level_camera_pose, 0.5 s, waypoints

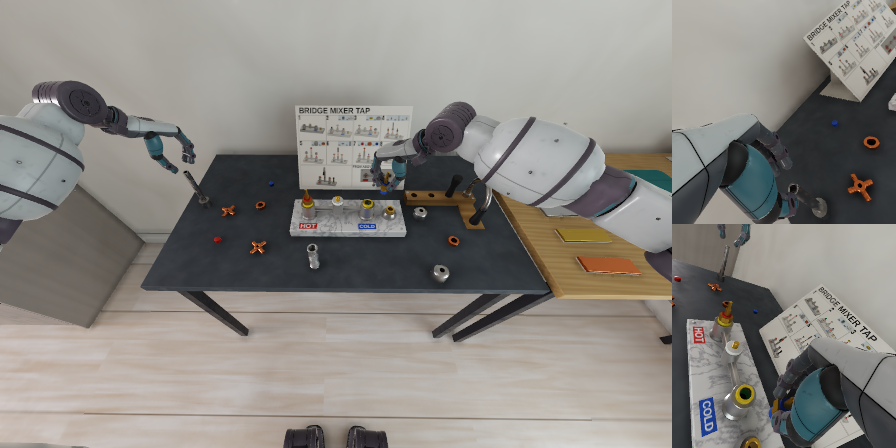R 156 474 542, 0 100 1, -68 -1 74, 18, tips 22 38 152, 34 74 154, 9 79 155. L -491 433 590, 0 100 0, -38 0 -93, 34, tips 21 -31 153, 34 -85 155, 9 -85 154. Base. Head 1 52. Camera 1409, 0 78 62, 100 0 0
R539619386500600501432499574018t500500500i500500500m500500500 L377608397500600500462500407034t500500500i500500500m500500500 B500500500 E500500

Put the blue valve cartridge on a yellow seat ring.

R526620379500600501427500569004t501527491i498490497m499484493 Li500501500m500501500
